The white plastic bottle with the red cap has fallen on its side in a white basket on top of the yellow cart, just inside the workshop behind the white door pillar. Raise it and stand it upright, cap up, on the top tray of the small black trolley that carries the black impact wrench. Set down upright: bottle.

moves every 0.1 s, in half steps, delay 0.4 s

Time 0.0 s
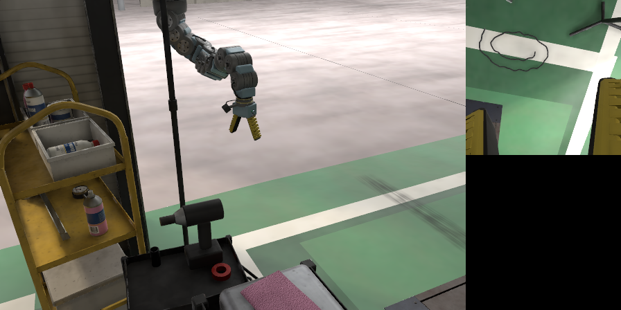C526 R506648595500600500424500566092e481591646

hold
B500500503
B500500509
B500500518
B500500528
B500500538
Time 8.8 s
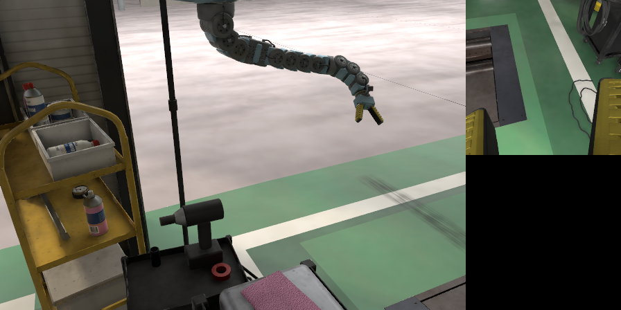C526 R652664658509558419407476473092e592606711

R465496444486506486500
R458496441489504486500
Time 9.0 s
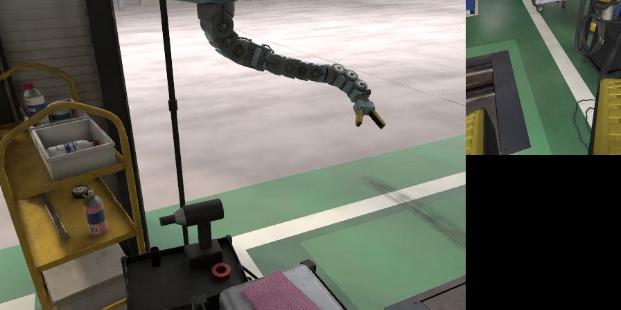C526 R649664648509546412404481480092e589615707

R454492440492504486500
R449494441493504488500
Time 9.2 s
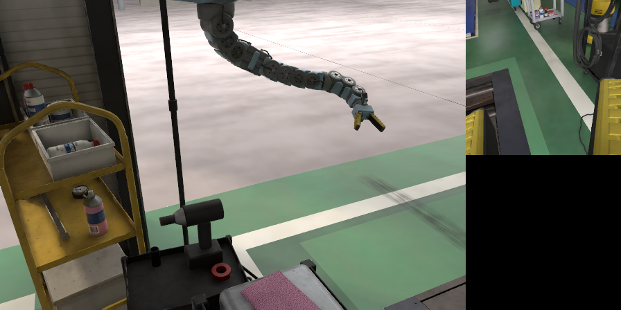C526 R645664640508538408402486485092e585623703

R447494440496504488500
R441492437499504486500
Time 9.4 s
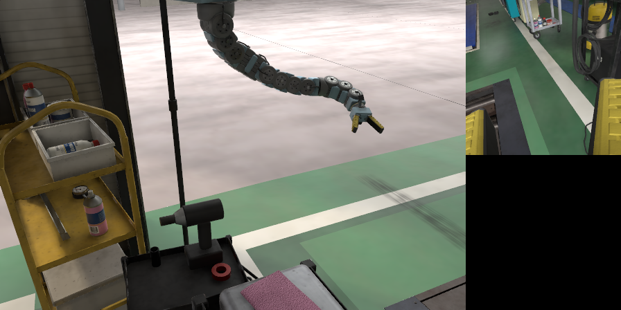C526 R641663634508533406401491488092e581630699

R437488435500502484500
R430488433500504484500
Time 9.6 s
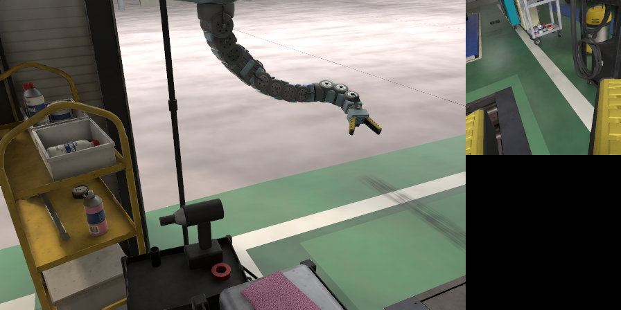C526 R635662627509531405401496489092e574637693

R418488427503504485500
R410486424506506482500
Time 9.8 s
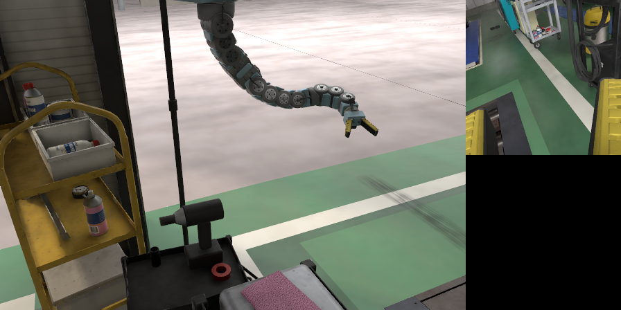C526 R631662622509530405400499490092e568643687

R405484420506508479500e420514420
R403484421505510478500e418510424
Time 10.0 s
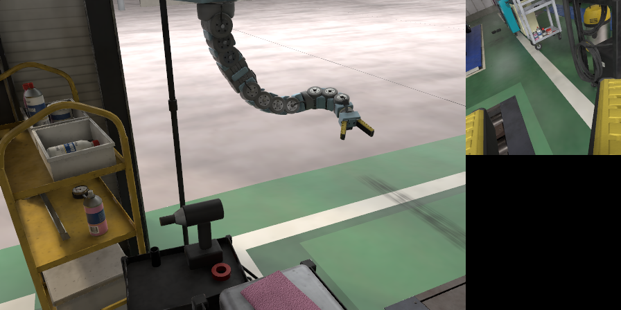C526 R622660613510530405401507491092e561647679

R399484422505512478500
R398484425505516478500
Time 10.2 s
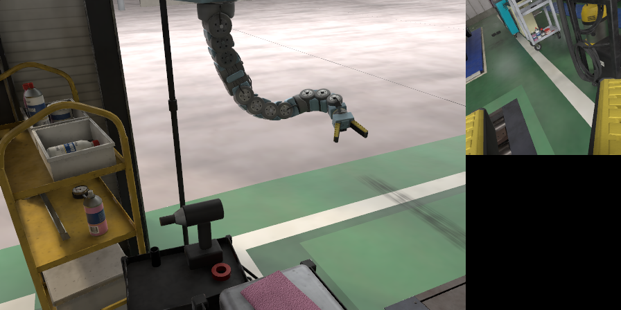C526 R613658605511531406401514493092e552651671

R397486426504518479500
R394484429504522479500e442508472
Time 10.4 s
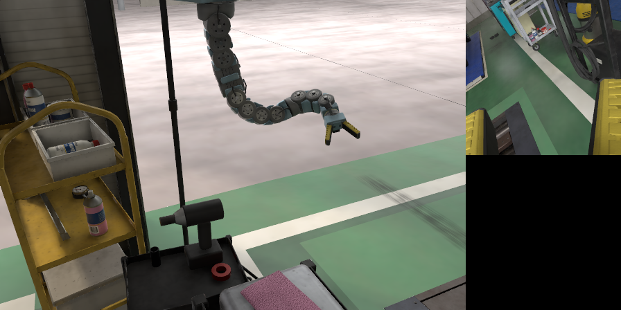C526 R602656597511533406403522496092e543653662

R391484431502524477500e460516504
R392484436500528477500e468514508
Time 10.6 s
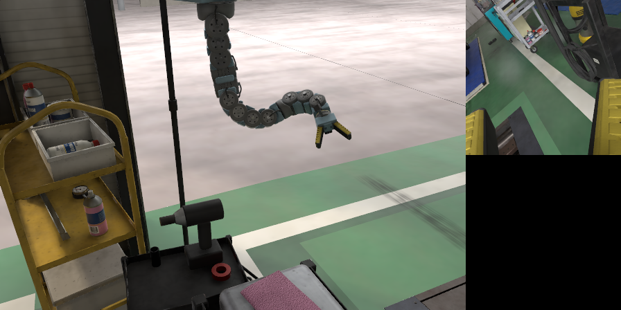C526 R590655588510534407405531502092e534654655

R389482438498530478500e467504491
R386484438496532480500e465500479
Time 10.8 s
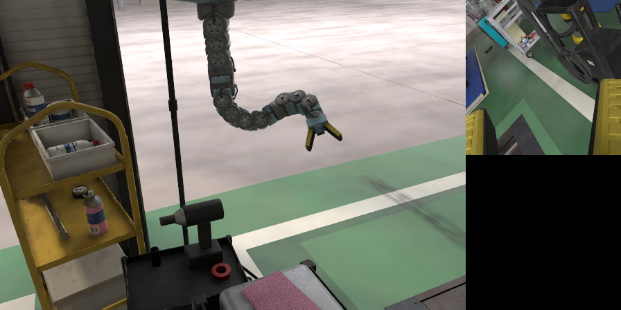C526 R579653580506535407408539509092e526654650

R385484444494534479500e467500475
R390484450492536481500e474500477
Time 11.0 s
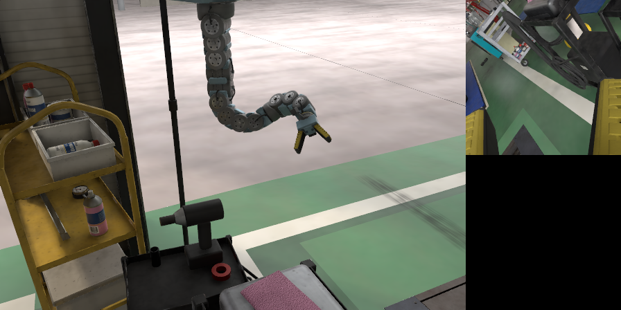C526 R566651573500536407413546518092e521656650

R395484456492534483500e486500486
R407484465492530483500e491500489
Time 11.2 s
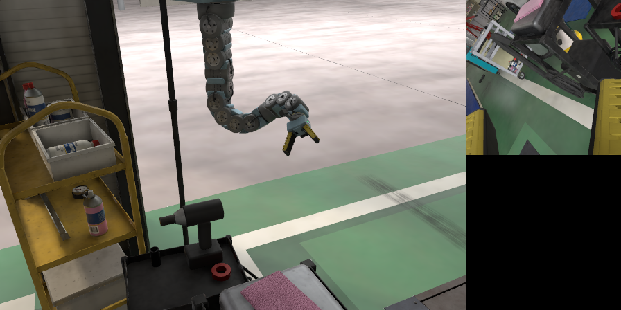C526 R554649566493536407420554527092e517656649

R423486475492526486500
R445492483494520492500
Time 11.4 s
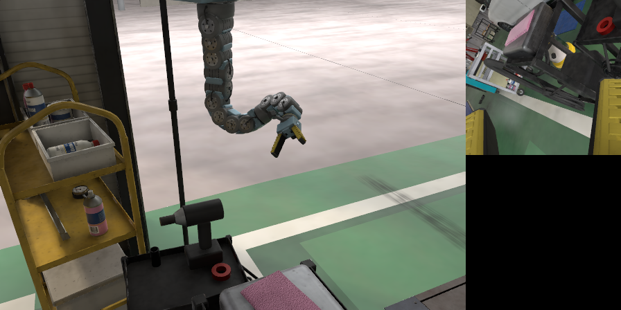C526 R541647560483535408429560536092e513656647

R475496492
hold
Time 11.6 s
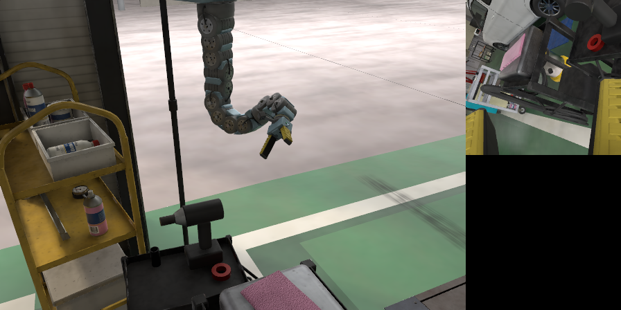C526 R529645555474534410438566542092e511656645

hold
hold
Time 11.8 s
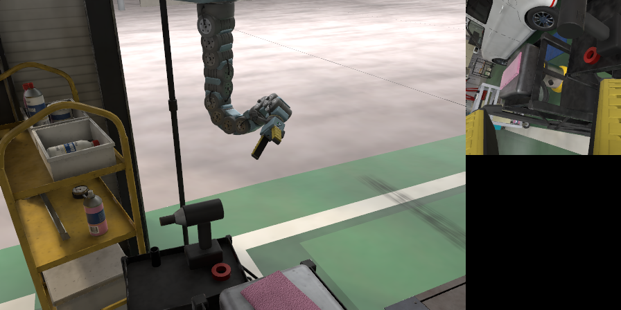C526 R521644553468533411445570546092e510656644

R472500491499510493500
R442498482497522487500
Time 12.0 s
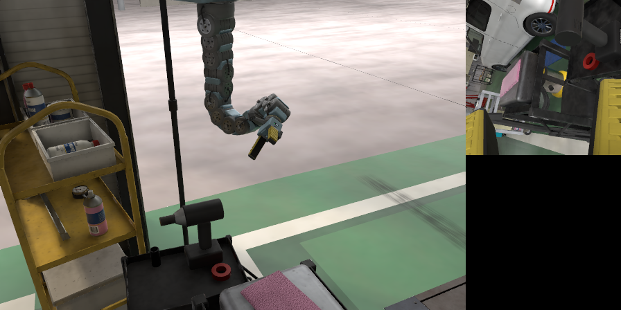C526 R519644552466532412447571547092e509656643

R423494475496528483500e516494487
R413488475495532481500e519490482
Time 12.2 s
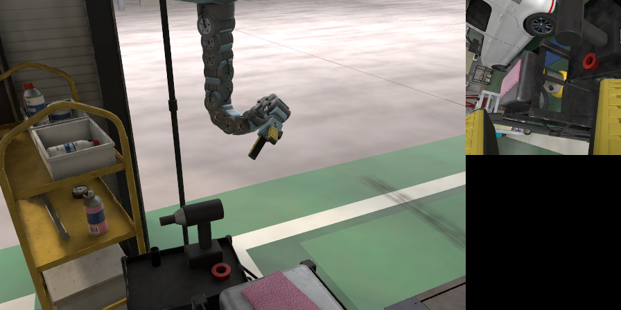C526 R519644552466532412447571547092e509656643

R400484475491536479500
R386482476490538478500
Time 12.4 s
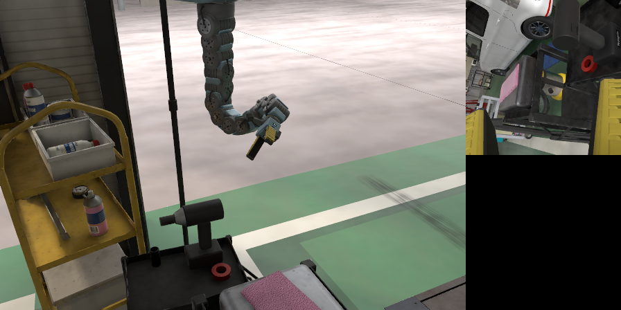C526 R515644551462533414452573549092e509656642

R382482485487538477500
R384480491484538480500
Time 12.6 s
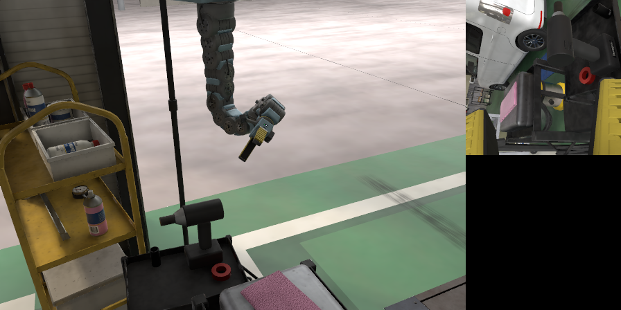C526 R506643548455535418463577553092e510655640

R385476498481538482500
R386472505479538484500
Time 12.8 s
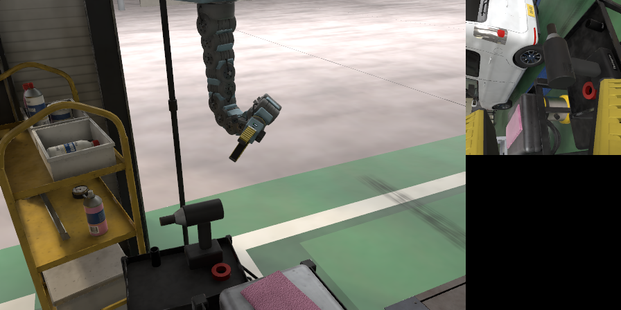C526 R494641545447536423477581554092e511654637

R386468512477540488500
R387466519476540489500
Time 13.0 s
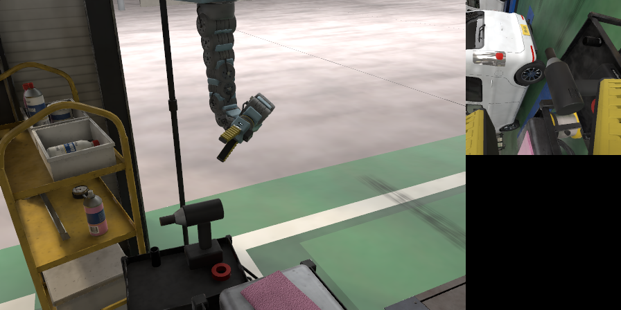C526 R485640544441537428489584553092e508652632

R390464527474538490500e483490475
R391464534472538494500e488490476
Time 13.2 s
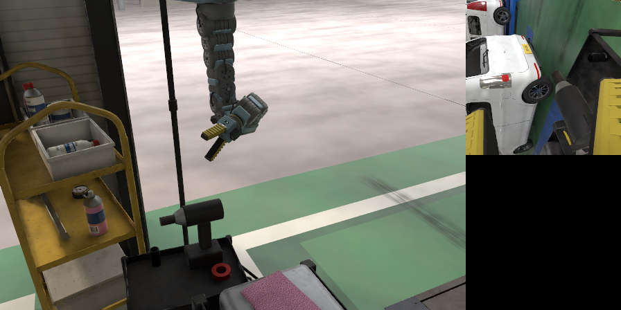C526 R472637543434537434502588547092e505651628

R396462540473538496500
R396456543472538497500
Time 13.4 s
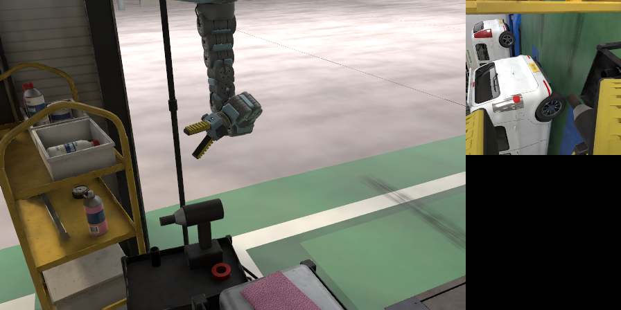C526 R456633545425535444516592536092e502650624

R399454543472536497500
R401452544473534496500
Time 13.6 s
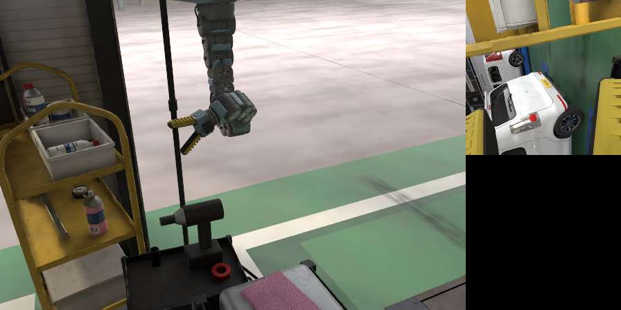C526 R444629548419533452524594523092e499648621

R403448542472532494500
R402444538471530493500
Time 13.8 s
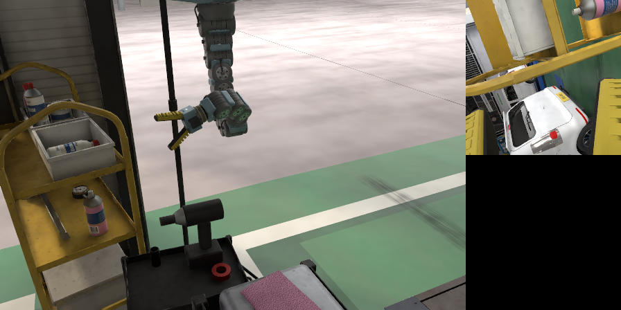C526 R432625553413530460528595510092e496647618

R403444530469528487500
R404444521463524483500
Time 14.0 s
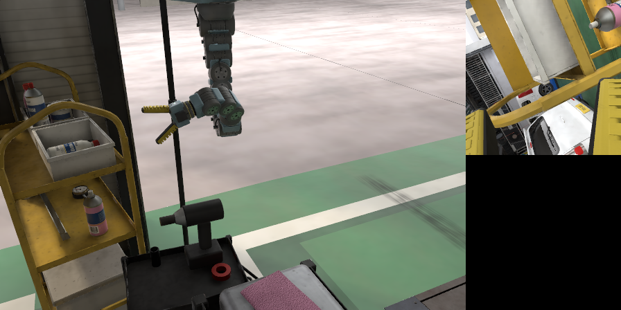C526 R423621556410528467530596499092e491645615

R411454508460518479500
R418466500459514474500
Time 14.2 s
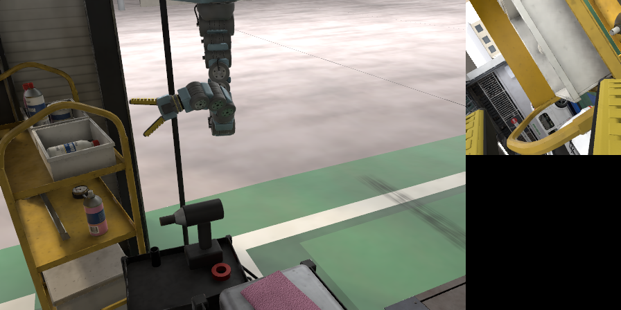C526 R410614562406527477531593482092e485642611

R424484489461510470500
R429500485461506467500
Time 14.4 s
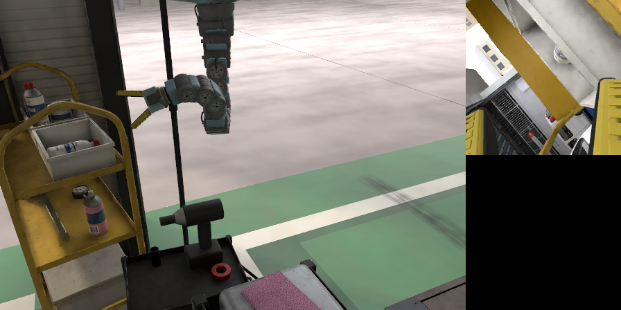C526 R401609565406529482533590471092e479637605

R435522483464506465500
R438538481467508462500
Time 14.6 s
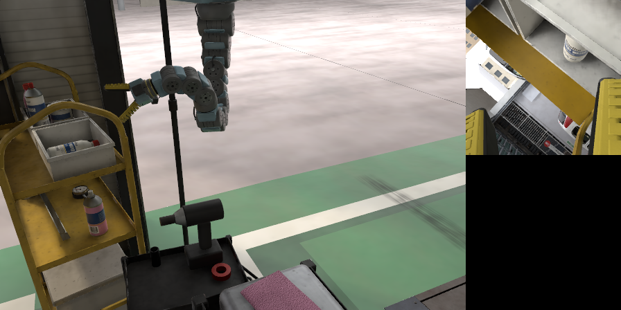C526 R389603566408536484539578451092e472630599

R446546477473508460500
R454548478479508461500
